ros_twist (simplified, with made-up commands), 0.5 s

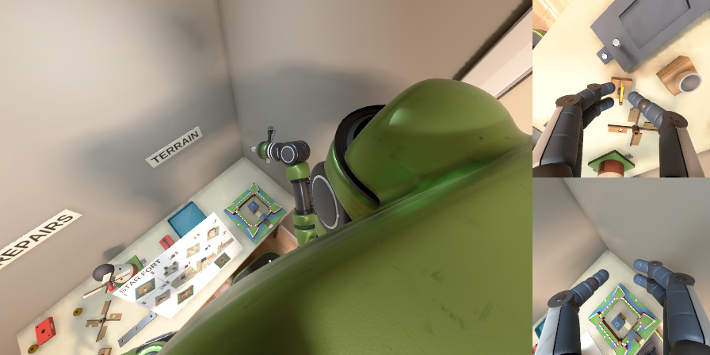R 464 -336 1205, 58 -32 -75, -58 -81 -10, 34, tips 0 -26 145, 12 25 147, -12 25 147. L 269 652 887, 0 0 -100, 58 81 0, 18, tips 0 18 145, 12 -17 147, -12 -17 146. Base. Camera 83 -40 1810, 38 -31 -87, -62 -78 0

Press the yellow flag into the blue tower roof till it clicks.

right_twist: {linear: {x: 0.000, y: 0.000, z: 0.000}, angular: {x: 0.00, y: 0.00, z: 0.00}}
right_gripper: {position: 0.034}
right_thumb: {thumb_x: 0.000, thumb_y: 0.000, thumb_z: 0.000}
right_index: {index_x: 0.000, index_y: 0.000, index_z: 0.000}
right_middle: {middle_x: 0.000, middle_y: 0.000, middle_z: 0.000}
left_twist: {linear: {x: -0.001, y: 0.000, z: -0.010}, angular: {x: 0.00, y: 0.00, z: 0.00}}
left_gripper: {position: 0.003}
left_thumb: {thumb_x: 0.000, thumb_y: -0.017, thumb_z: 0.000}
left_index: {index_x: 0.000, index_y: 0.016, index_z: 0.001}
left_middle: {middle_x: 0.000, middle_y: 0.017, middle_z: 0.001}
cmd_vel: {linear: {x: 0.000, y: 0.000}, angular: {z: 0.000}}
